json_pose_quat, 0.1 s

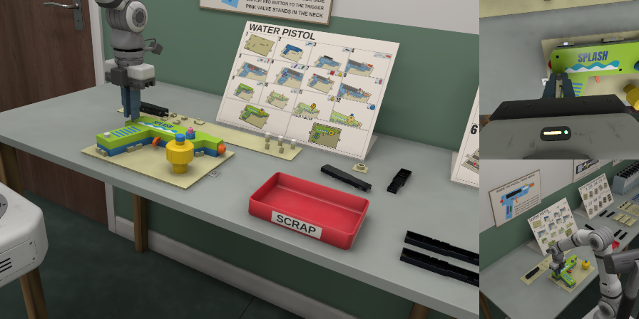R 472 20 60, 0 0 -100, 13 -99 0, 12. Base. Camera -129 -692 397, 75 49 -44, 57 -82 8
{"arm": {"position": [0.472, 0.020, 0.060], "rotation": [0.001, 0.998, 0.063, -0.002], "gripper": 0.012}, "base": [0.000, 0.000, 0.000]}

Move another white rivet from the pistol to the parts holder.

{"arm": {"position": [0.478, 0.006, 0.090], "rotation": [0.000, 0.998, 0.063, -0.001], "gripper": 0.000}}
